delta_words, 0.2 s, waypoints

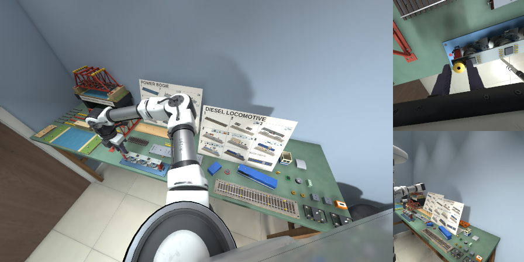R -400 578 401, 0 100 0, 93 0 -36, 29. Base. Camera 676, 0 73 68, 100 0 0

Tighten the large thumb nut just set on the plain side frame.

R ccw 31 B500500500
